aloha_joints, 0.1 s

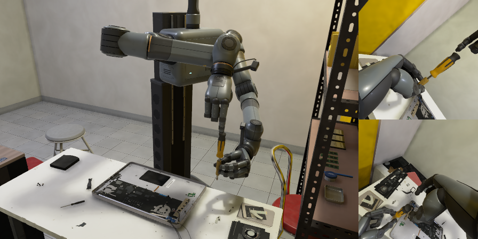R joints 76 85 -74 120 63 -94 108, 572 -332 274, -1 -1 -100, 56 -83 0, 29, tips 17 15 124, 26 77 125, 6 44 74, -13 40 66. L joints 43 -6 -41 53 124 -18 -9, 568 -310 120, -22 -98 -1, -98 22 0, 8, tips 17 -33 124, 25 -59 124, 6 -58 124, -14 -43 57. Torso joints 607. Camera 1070 -866 582, -73 57 -38, 61 79 1
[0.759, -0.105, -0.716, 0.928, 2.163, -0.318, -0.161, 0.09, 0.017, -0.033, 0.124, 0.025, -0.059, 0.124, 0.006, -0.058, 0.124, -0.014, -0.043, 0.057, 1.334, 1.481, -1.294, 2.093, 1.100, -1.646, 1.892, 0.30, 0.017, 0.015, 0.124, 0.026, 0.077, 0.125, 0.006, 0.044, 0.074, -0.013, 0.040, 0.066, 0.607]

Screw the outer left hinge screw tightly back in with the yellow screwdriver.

[0.759, -0.105, -0.716, 0.929, 2.163, -0.318, -0.161, 0.00, 0.017, -0.050, 0.119, 0.025, -0.053, 0.122, 0.006, -0.047, 0.119, -0.013, -0.043, 0.057, 1.314, 1.472, -1.304, 2.098, 1.077, -1.633, 1.912, 0.26, 0.017, 0.017, 0.123, 0.026, 0.071, 0.124, 0.006, 0.044, 0.076, -0.013, 0.040, 0.068, 0.607]
